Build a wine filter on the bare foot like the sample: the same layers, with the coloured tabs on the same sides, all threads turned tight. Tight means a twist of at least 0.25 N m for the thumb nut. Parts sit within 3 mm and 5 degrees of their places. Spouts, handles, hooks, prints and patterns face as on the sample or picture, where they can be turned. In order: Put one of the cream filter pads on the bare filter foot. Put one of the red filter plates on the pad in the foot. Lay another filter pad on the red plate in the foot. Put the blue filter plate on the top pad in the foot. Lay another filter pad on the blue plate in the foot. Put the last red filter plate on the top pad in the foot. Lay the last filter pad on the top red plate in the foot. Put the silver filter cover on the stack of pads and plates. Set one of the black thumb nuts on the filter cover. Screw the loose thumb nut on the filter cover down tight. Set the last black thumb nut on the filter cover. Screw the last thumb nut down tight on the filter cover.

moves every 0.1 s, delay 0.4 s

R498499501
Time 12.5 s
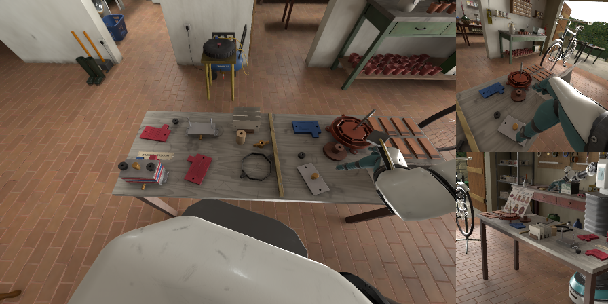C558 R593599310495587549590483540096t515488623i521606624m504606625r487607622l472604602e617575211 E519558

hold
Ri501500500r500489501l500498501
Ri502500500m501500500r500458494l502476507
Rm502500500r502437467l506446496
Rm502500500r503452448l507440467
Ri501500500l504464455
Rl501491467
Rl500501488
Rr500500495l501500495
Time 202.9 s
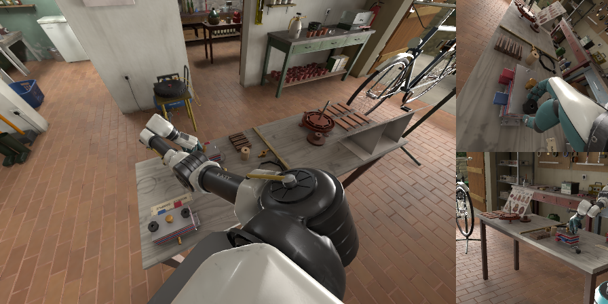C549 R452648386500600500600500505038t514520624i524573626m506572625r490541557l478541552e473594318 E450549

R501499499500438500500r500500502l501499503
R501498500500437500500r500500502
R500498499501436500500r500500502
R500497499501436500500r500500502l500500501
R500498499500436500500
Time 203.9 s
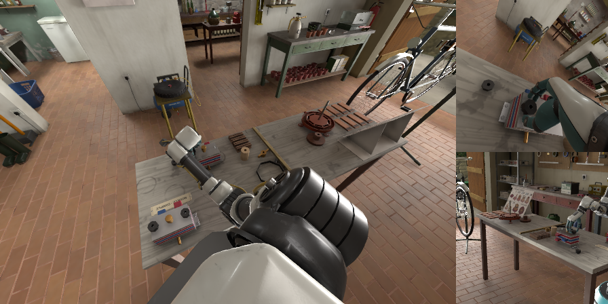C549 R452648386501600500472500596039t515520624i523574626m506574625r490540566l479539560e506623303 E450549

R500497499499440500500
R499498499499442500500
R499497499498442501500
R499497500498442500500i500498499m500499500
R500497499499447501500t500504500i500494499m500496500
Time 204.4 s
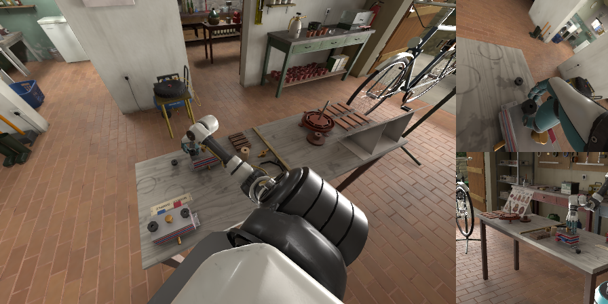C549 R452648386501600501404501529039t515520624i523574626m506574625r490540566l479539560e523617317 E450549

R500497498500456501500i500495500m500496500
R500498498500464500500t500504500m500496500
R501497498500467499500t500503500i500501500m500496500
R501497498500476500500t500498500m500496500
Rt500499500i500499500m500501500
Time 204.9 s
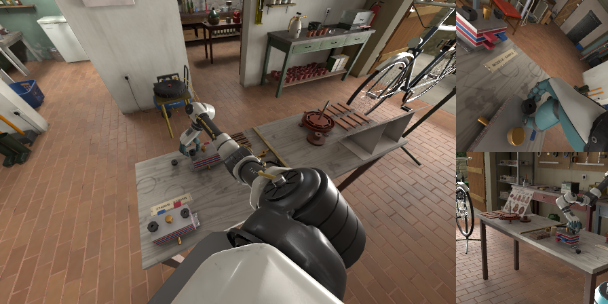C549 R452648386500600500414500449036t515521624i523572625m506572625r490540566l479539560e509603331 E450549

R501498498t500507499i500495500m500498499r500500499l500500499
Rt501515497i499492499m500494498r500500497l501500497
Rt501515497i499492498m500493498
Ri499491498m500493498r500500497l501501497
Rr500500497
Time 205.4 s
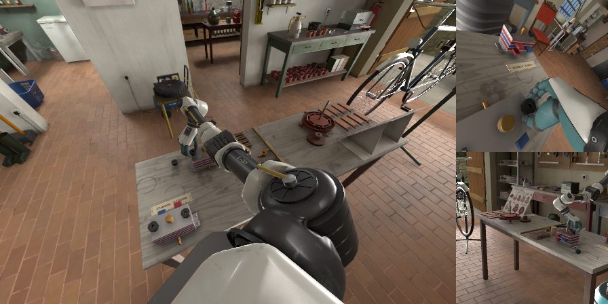C549 R452648386499600500445499417032t516522624i523571625m506568625r490540566l479539560e494589336 E450549

R502498497r500500497l500500498
Ri499492498r500500497l500500498
R502498497
Rt502515496i499492498m500493497r500501497l500501498
Rt502518495i499491498m500492497l500501498
Rt502520495i499490498m500491497l500501498
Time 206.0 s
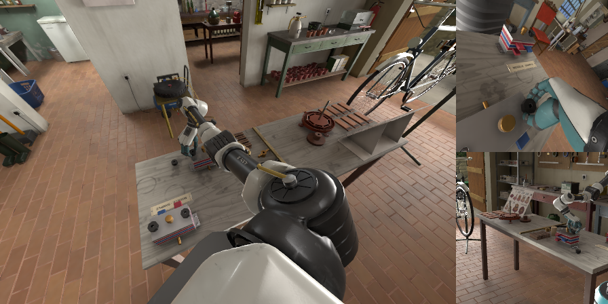C549 R452648386500600500445500417028t516525624i524569625m506567625r490540561l479540556e493589336 E450549

R502498497500505499500r500501499
R502498498500517499500l500501499
R502498498500528500500r500501499
R502498497500535500500
R502498497500543500500
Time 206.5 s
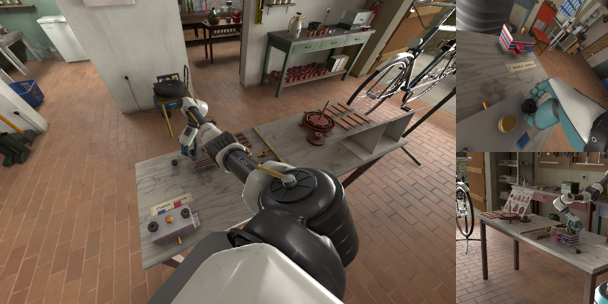C549 R452648385500600500445500417028t515525624i524569625m506567625r490541557l478541552e494590336 E450549

R501498497500551500500t504519494i498490497m499490496r499502499
R501498497500556500500
R501498497500558501500
R500498497501558501500
R500498497501559501500t505518495i499489497
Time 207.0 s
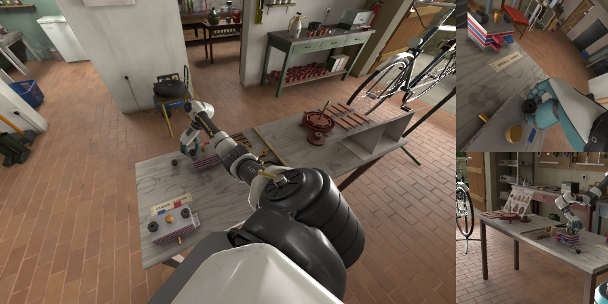C549 R452648385501600500415501447028t514526624i524569626m506568625r490542556l478542551e509603331 E450549

R499498497501560500500
R499498497500561500500
R499498497500561500500
R499498498500562500500
R499498498501564500500
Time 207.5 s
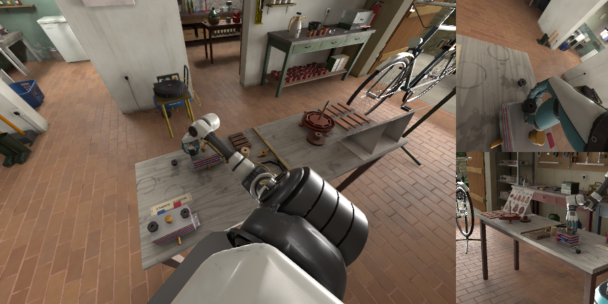C549 R452648385500600500406500535027t515526624i524569625m505568625r490543556l478542551e524616318 E450549

R498498498501564500500
R498498498501565499500
R498498499500564499500t501519494m500491497
R498498499501564499500
R498498499501564500500
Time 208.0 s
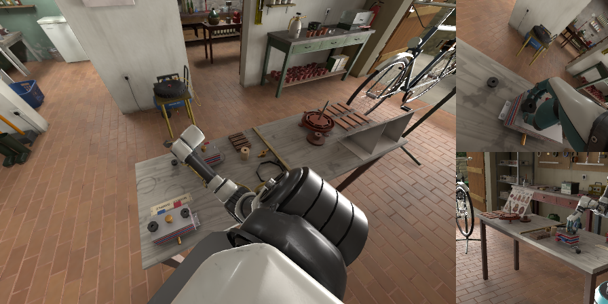C549 R453648386500600499478501598027t516526624i524569625m505567625r490543556l478542551e507623303 E450549

R499498499501563500500t502513497i499493498m500494498
R499497500500558500500t501503500i500499500m500498500
R499497500500552499500t501498500i500502500m500501500
R500497499500538499500t502497500i500504500m500503500
Rt502496500i500504500m500504500
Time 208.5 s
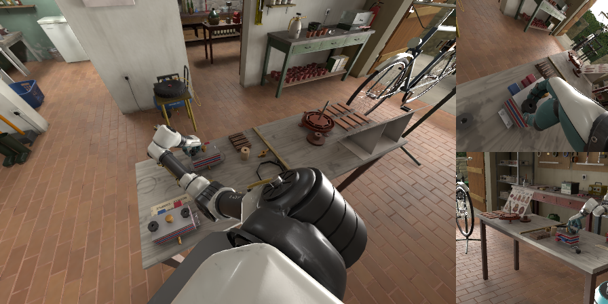C549 R453649386500600500572500570027t515525624i524568625m505567625r490543556l478542551e485613306 E450549

R501498498500496500500i500502500
R500498498500473501500i500501500m500502500r500498502l500499502
R500498497500456501500r500499504l501498503
R500498498500446500500m501501500r500498507l501498505
R501498499500440500500t499500500m501501500
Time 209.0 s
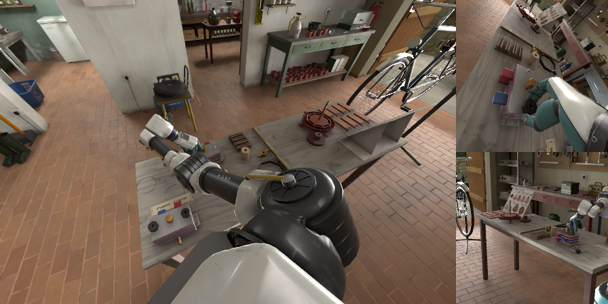C549 R453649385501600500600499507033t515522624i524572625m505570625r490543556l478542551e473594318 E450549

R501499499501438500500r500500503
R501499500501437500500m500503500r500500502l500500502
R500498499501436500500m500501500r500500502
R500497499500436500500r500500502l500500502
R500498498500437500500r500500502
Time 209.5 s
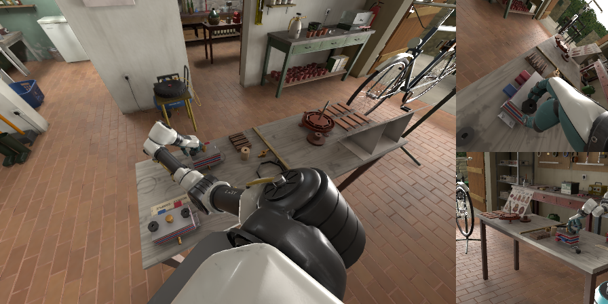C549 R452648385500600500582501558037t516520624i524573625m506571625r490541561l479540555e484612307 E450549

R500498499500437500500
R499498499500438501500r500499501l501500501
R499498499500438501500
R500498499499440501500
R500498499499440500500
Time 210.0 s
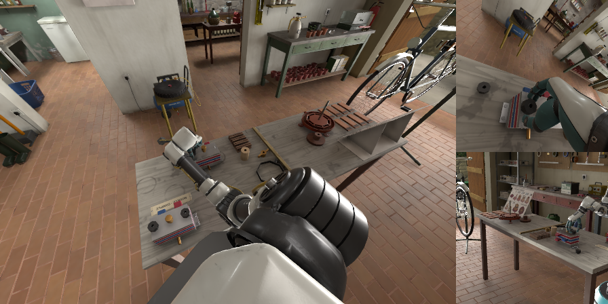C549 R453648386501600500484500599039t515520624i524573625m506574625r490541565l478539559e505623302 E450549

R499497500499440500500
R499498499499441501500
R499497500498442501500
R500498499498443500500
R500497499499447500500t500505500i500496500m500496500
